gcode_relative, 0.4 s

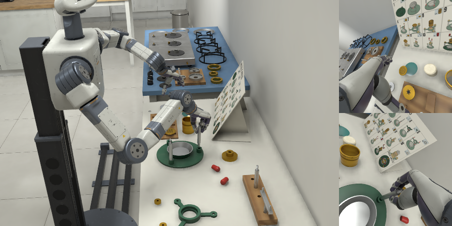R 544 8 129, 0 0 -100, 86 52 0, 7, tips 15 34 124, 23 56 125, 6 56 125, -10 43 56, -22 41 51. L 442 355 171, 0 0 -100, -70 -71 0, 96, tips 15 28 114, 21 -122 114, 4 -123 115, -12 -122 112, -29 -119 91. Base. Camera 390 -1559 1047, 1 89 -47, 100 -4 -4

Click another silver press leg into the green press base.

T1 G91 G1 X-1.7 Y0.1 Z-6.8 A-1.6 B-1.0 C0.0 S0.0
